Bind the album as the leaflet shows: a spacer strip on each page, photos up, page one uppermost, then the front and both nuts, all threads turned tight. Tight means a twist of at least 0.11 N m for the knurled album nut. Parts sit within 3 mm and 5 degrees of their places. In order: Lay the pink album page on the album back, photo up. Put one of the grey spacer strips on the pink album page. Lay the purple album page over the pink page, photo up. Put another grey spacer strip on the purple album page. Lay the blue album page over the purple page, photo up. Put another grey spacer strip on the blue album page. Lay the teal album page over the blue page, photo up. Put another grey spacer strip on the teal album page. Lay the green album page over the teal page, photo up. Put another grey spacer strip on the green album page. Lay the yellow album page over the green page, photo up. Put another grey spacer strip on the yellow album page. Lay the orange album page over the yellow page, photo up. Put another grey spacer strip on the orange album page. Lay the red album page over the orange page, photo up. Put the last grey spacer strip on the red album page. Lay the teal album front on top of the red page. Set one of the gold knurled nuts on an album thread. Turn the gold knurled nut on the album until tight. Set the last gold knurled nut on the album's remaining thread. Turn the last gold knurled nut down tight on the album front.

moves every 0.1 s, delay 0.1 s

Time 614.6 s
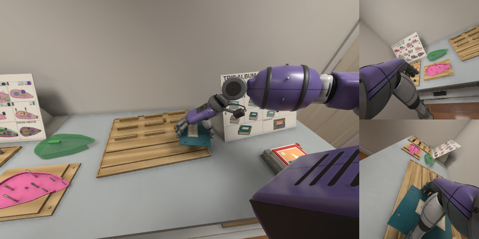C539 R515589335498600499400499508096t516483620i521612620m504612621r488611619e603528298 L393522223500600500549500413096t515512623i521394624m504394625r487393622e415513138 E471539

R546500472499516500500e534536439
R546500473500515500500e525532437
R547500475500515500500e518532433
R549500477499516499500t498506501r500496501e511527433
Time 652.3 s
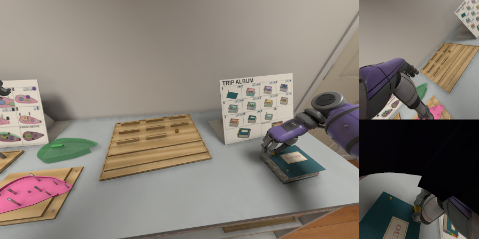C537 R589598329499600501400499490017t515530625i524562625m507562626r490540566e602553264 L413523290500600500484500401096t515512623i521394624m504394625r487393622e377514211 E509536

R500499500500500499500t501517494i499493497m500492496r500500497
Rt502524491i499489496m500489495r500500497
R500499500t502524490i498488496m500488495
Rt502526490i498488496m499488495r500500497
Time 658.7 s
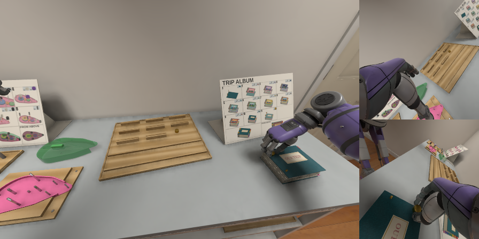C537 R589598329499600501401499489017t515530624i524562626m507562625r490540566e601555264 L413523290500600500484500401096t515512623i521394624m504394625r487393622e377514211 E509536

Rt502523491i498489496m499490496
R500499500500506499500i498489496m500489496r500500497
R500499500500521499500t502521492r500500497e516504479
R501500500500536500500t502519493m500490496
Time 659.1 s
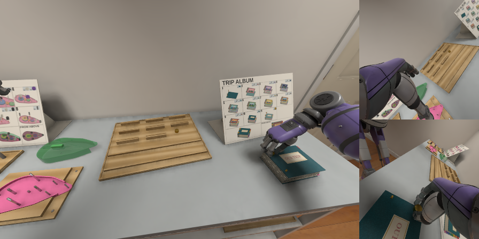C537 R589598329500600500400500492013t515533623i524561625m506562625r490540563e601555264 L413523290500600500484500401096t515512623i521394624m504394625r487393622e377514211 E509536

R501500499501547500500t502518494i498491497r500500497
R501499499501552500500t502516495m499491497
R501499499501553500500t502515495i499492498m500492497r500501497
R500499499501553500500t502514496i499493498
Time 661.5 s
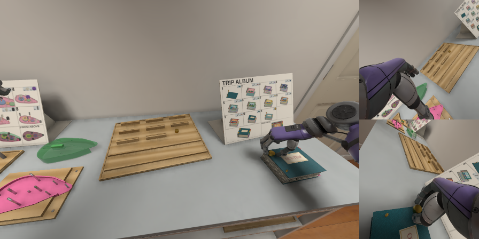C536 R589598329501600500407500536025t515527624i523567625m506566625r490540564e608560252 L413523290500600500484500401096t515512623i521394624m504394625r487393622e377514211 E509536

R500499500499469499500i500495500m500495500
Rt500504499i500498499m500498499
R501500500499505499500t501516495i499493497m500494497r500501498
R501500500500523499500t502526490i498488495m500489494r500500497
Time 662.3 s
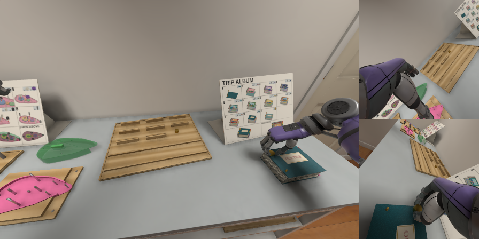C537 R589598329502600499408502540013t515532623i523561624m506560624r490540562e610559251 L413523290500600500484500401096t515512623i521394624m504394625r487393622e377514211 E509536

R500499499501552500500t503519493i499491497m499491496r500500497
R499499499501550500500t503518494m500492497r500501497e508501476
R498499499502551500500t503515495i499492497m500493497e499514486
R499499500502551500500t503514496i498493498r500501498
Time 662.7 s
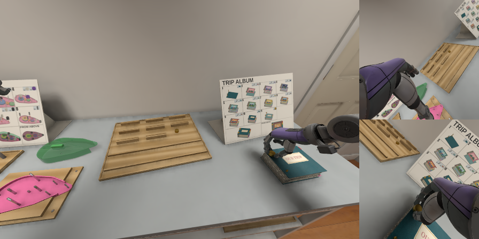C537 R589598329501600499463502593013t515532623i524560625m506560624r490541558e616558236 L413523290500600500484500401096t515512623i521394624m504394625r487393622e377514211 E509536

R500499501501551500500t503513496i498494498m500494497r500501499
R500499501501546499500m500494498
R499499501501537499500t501509498i499495499m500496499
R500498501500521499500t500503500i500499500m500499500
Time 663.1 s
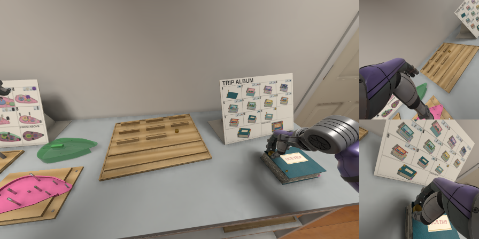C537 R589598329500600500534500594014t515532624i523561625m506561624r490542556e612566239 L413523290500600500484500401096t515512623i521394624m504394625r487393622e377514211 E509536

R500499500500503499500t500499500i500501500m500501500
R501500500499483499500i500501500r500499500
R501500499499468500500t500499499i500502499m500502499
R500500499499457500500t500498500i500502500
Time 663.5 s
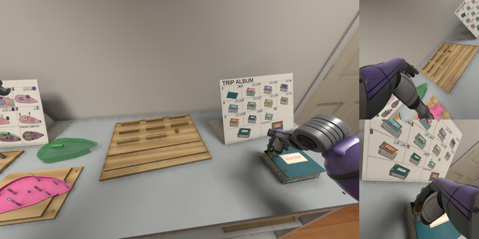C537 R589598329501600500541500591017t515530624i524563625m506562625r490542557e611567240 L413523290500600500484500401096t515512623i521394624m504394625r487393622e377514211 E509536

R500500500500451500500t500498500i500502500m500503500
R501500500500449501500i500502500e507486496
R501499500500450501500i500501500
R501499501500449501500t500499500i500501500m500501500r500499504
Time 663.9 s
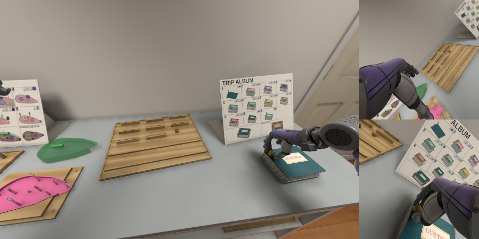C536 R589598329502600499474501596022t515528624i524565625m506565625r490541556e615561235 L413523290500600500484500401096t515512623i521394624m504394625r487393622e377514211 E509536

R501500501500448501500r500499505
R500500501500447500500r500499506
R500500501500445500500r500500506
R499500501499451500500t500504500i500496500m500496500e476486547
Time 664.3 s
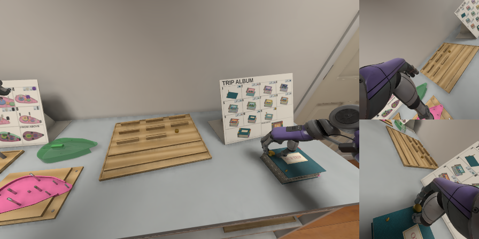C536 R589598329501600501414501550024t515528624i524566625m506566625r490540561e611561247 L413523290500600500484500401096t515512623i521394624m504394625r487393622e377514211 E509536

R499500501499457500500
R500499500499472499500i500496500
Rt500501500i500499500m500501500
R500500499500497499500t501514496i499494498m500495498r500500499
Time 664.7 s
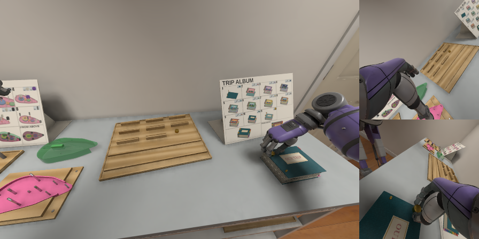C537 R589598329500600501400500492018t515530624i524563625m506563625r490540566e601555264 L413523290500600500484500401096t515512623i521394624m504394625r487393622e377514211 E509536

Rt503526490i498488496m499489495r500500497
Rt503528488i498486495m499487494
Rt503526489r500500497
R500500501500512500500t502524490m500488495r500500497
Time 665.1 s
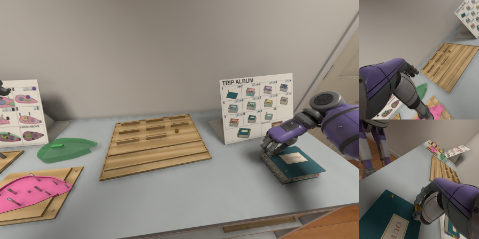C537 R589598329500600501401500489013t515534623i524562625m505562624r490540563e601555264 L413523290500600500484500401096t515512623i521394624m504394625r487393622e377514211 E509536

R500500501500528500500t502522492i497488496
R501500500500541500500t502519493i497489496m501489496r500500497
R501500499500550500500t502517494i497490497m501490496e528507452
R501500499500554500500t502515495i498491497m500492497r500501497
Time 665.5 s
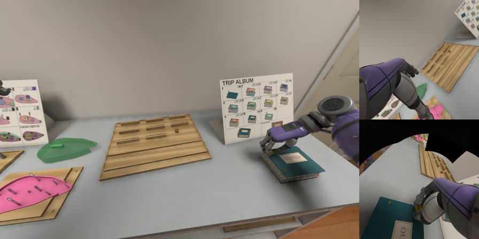C537 R589598329501600500403501525013t515534623i524561625m505562625r490540560e607559255 L413523290500600500484500401096t515512623i521394624m504394625r487393622e377514211 E509536

R500500499501554500500t502514496i498492498
R500500499501553500500t502513496
R499500499501550501500t502512496r500501499e505506478
R499501499502550501500t502511496i499493497m501493497e496518489
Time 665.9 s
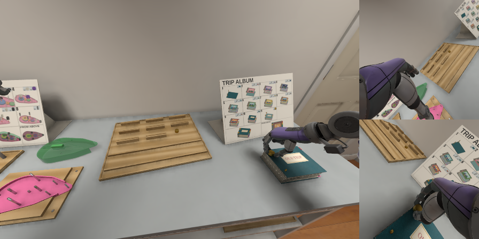C536 R589598329502600499450502587014t515534624i524562625m505562625r490541557e616558238 L413523290500600500484500401096t515512623i521394624m504394625r487393622e377514211 E509536

R499501500501552500500t502511497i499493498r500501499
R500500500501551499500r499501499
R500500500501547499500t502514495i498492497m500492496
R500500500501535499500t501508497i499495498m500495498
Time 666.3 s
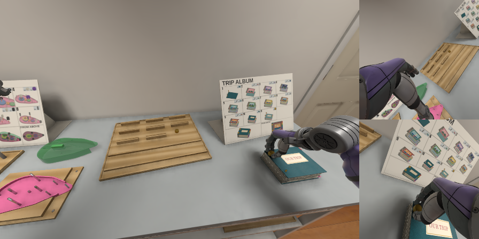C536 R589598329501600499522500597014t515533624i524562625m507562625r490543556e613565237 L413523290500600500484500401096t515512623i521394624m504394625r487393622e377514211 E509536

R500500500500516499500t500501500i500499500m500499500r501499501
R500499500500497500500t500499500i500501500m500501500
R500500500499479500500t500499500i500502500m500502500
R500501500499463500500t500499500i500502500m500502500
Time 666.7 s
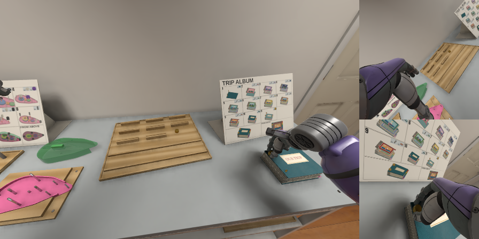C537 R589598329501600500548500588017t514531624i524562625m507563625r490542556e610568241 L413523290500600500484500401096t515512623i521394624m504394625r487393622e377514211 E509536

R500500500500453500500t500498500i500502500m500502500
R501500500500447500500i500502500m500502500
R502499500500448501500e506486501
R502499501500449501500t500499500i500501500r500499504
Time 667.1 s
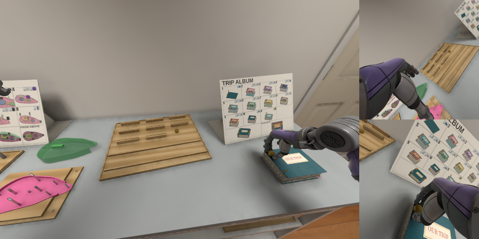C536 R589599329502600499485501599021t515529624i524565625m507566625r490542557e614563236 L413523290500600500484500401096t515512623i521394624m504394625r487393622e377514211 E509536

R501499501500447501500t500498500r500499505
R500500501500446501500i499501500r500499506
R500500501500445501500r500499505
R499500500499447500500t501503500i500497500m500496500r500500504e477488548
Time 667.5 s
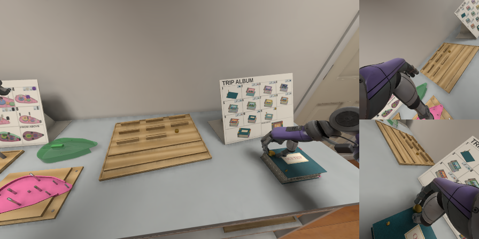C536 R589598329501600500419501559024t514528624i524566625m507567625r490541562e611561245 L413523290500600500484500401096t515512623i521394624m504394625r487393622e377514211 E509536

R499499500499453500500i500496500m500495500
R500499501500464499500i500496500m500495500
R500500500500480499500t500503501i500497500
R500500500499499499500t500508498i499497499m499496498
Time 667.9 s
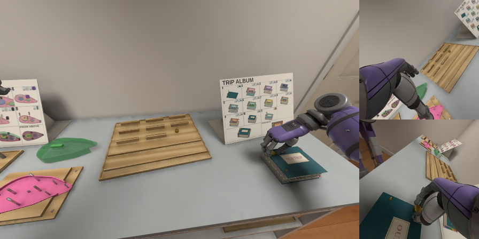C537 R589598329500600501400500495018t515530624i524563625m507562625r490541565e602556263 L413523290500600500484500401096t515512623i521394624m504394625r487393622e377514211 E509536

R500500500499519499500t502521492i498491496m499491495r500500497
R500500499500534500500t503528488i498487495m499487493
R501500499500546500500t503523491i499489496m500489495e527509455
R501499499500553500500t503523491i499489496m500488495r500500497
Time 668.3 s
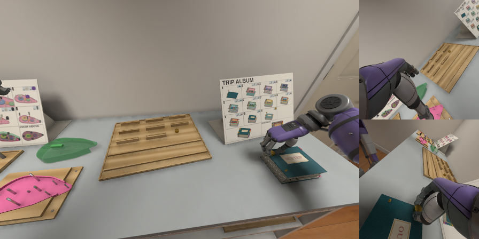C537 R589598329501600500401501516013t515533623i523561624m506561624r490541563e605558257 L413523290500600500484500401096t515512623i521394624m504394625r487393622e377514211 E509536

R500499499501553500500t503522492
R499499499501553500500t502520493i498490497m499489496r500500497
R499499499501551501500t502519493i498491497m499490496r499500497e510500472
R498499499501550501500t502517495i498493498m499491497e500513483
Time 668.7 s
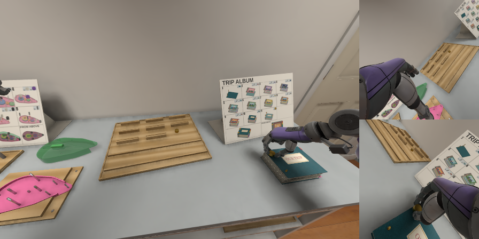C536 R589598329502600499442502581013t515532624i524560624m506561624r490541560e615559239 L413523290500600500484500401096t515512623i521394624m504394625r487393622e377514211 E509536

R499499500501552500500t503515495m500492497r500501498
R499499501501553499500t503514496i498494498m500493497r500501498e490518507
R499499501501549499500t503512496m500494497
R499499501501541500500t502509497i499495498m500495498r500501499
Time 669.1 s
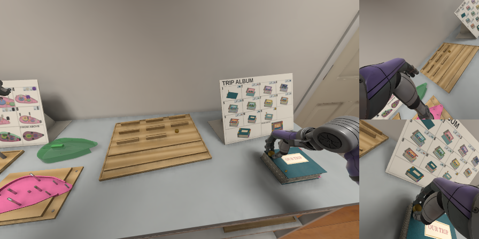C536 R589599329501600499515501599013t514533624i524561625m506560625r490542557e613565237 L413523290500600500484500401096t515512623i521394624m504394625r487393622e377514211 E509536

R500499501501524500500t501504499i500498499m500498499r500500501
R500498500500507499500t500501500i500501500m500501500
R500499500500487499500t500499500i500501500m500501500
R500500500500471500500t500499500i500502500m500502500
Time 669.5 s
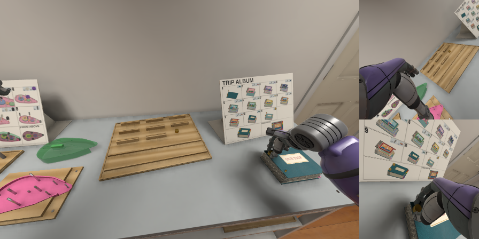C537 R589598329500600500550500587015t514531624i524562625m506561625r490542557e609569242 L413523290500600500484500401096t515512623i521394624m504394625r487393622e377514211 E509536

R501500499499458500500t500498500i500502500m500502500
R501500499499450500500t500498500i500502500m500503500
R501500500500447501500i500502500e509484494
R501499501501448501500m500501500
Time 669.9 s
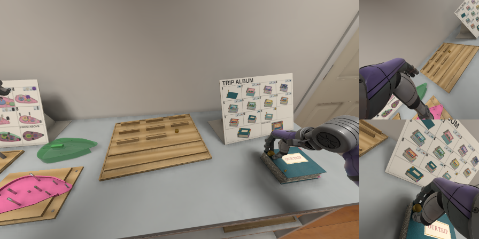C536 R589599329502600499496501600020t514529624i524565625m506564625r490542557e614564236 L413523290500600500484500401096t515512623i521394624m504394625r487393622e377514211 E509536

R501499501500448501500
R500500501499447501500i500499500m500501500r500499502
R501500501500445501500t500499500i499500500r500499505
R500500501500445501500t501500500m501500500r500499508e479490546
